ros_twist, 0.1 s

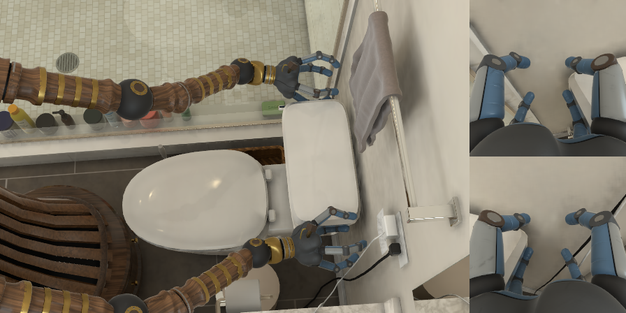R 1041 -104 324, 98 13 -17, 1 -83 -56, 100, tips 0 -60 179, 60 0 179, 0 60 179, -59 -5 179. L 1039 394 324, 98 -12 -17, -1 -83 55, 100, tips 0 60 179, 59 0 179, 0 -59 179, -57 7 178. Camera 759 -476 1985, -2 36 -93, 100 -6 -5

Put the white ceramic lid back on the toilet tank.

right_twist: {linear: {x: -0.003, y: -0.015, z: -0.001}, angular: {x: 0.00, y: 0.00, z: 0.00}}
right_gripper: {position: 0.100}
right_thumb: {thumb_x: 0.000, thumb_y: 0.000, thumb_z: 0.000}
right_index: {index_x: 0.000, index_y: 0.000, index_z: 0.000}
right_middle: {middle_x: 0.000, middle_y: 0.000, middle_z: 0.000}
right_ring: {ring_x: 0.000, ring_y: 0.000, ring_z: 0.000}
left_twist: {linear: {x: 0.003, y: 0.018, z: 0.002}, angular: {x: 0.00, y: 0.00, z: 0.00}}
left_gripper: {position: 0.099}
left_thumb: {thumb_x: 0.000, thumb_y: 0.000, thumb_z: 0.000}
left_index: {index_x: 0.000, index_y: 0.000, index_z: 0.000}
left_middle: {middle_x: 0.000, middle_y: 0.000, middle_z: 0.000}
left_ring: {ring_x: -0.010, ring_y: 0.008, ring_z: 0.001}
